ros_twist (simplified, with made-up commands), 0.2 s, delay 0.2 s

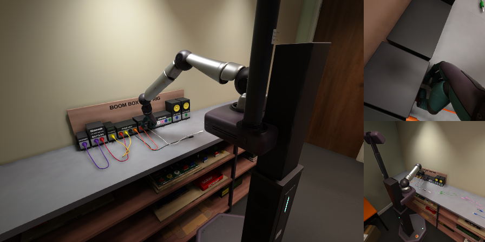R 698 194 32, 28 44 -85, -4 -88 -47, 11, tips 17 28 106, 17 66 108, 6 43 71, -10 40 61, -22 39 56. Base. Camera -315 594 515, 76 -53 -38, -58 -81 -3

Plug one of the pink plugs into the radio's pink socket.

twist: {linear: {x: -0.026, y: -0.039, z: 0.073}, angular: {x: -0.08, y: -0.02, z: 0.00}}
gripper: {position: 0.010}
thumb: {thumb_x: 0.000, thumb_y: 0.000, thumb_z: 0.000}
index: {index_x: 0.000, index_y: 0.000, index_z: 0.000}
middle: {middle_x: 0.000, middle_y: -0.001, middle_z: 0.005}
ring: {ring_x: 0.000, ring_y: 0.000, ring_z: 0.000}
little: {little_x: 0.000, little_y: 0.000, little_z: 0.000}
cmd_vel: {linear: {x: 0.000, y: 0.000}, angular: {z: 0.00}}
